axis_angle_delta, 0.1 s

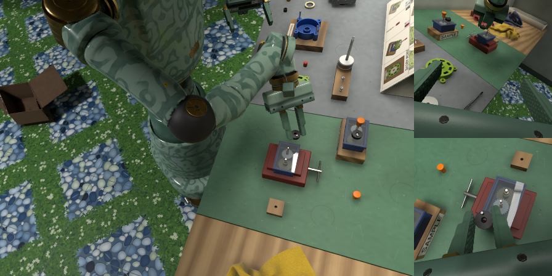R 508 -151 113, 42 -49 -77, -77 -64 -1, 24. L 274 151 162, 57 -79 -23, -79 -61 10, 110. Base. Camera 577 -579 798, -34 41 -84, 89 42 -16

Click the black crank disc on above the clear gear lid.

right position: -0.2 -3.4 1.1; rotation: -0.01 0.03 -1.00 18.5; gripper: 0.0
left position: 0.0 0.0 0.0
base: 0.0 0.0 0.0
